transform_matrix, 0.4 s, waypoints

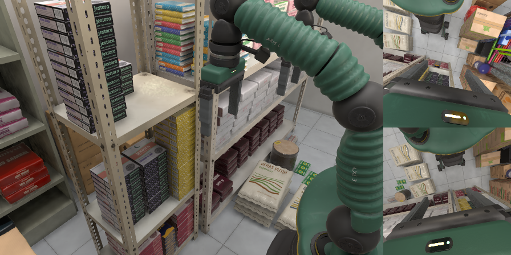R 367 -102 1111, 0 0 -100, 0 100 0, 110. L 404 256 1136, 0 0 -100, 0 100 0, 110. Base. Camera 118 731 1476, 52 -65 -55, -78 -62 0
right matrix: -1.000 0.000 -0.002 0.367 0.000 1.000 -0.001 -0.102 0.002 -0.001 -1.000 1.111; gripper: 0.110
left matrix: -1.000 -0.001 -0.002 0.404 -0.001 1.000 -0.001 0.256 0.002 -0.001 -1.000 1.136; gripper: 0.110
base: 0.000 0.000 0.000

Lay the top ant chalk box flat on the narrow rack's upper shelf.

right matrix: -1.000 0.000 -0.002 0.367 0.000 1.000 -0.001 -0.102 0.002 -0.001 -1.000 1.010
left matrix: -1.000 0.000 -0.002 0.404 0.000 1.000 -0.001 0.255 0.002 -0.001 -1.000 1.036
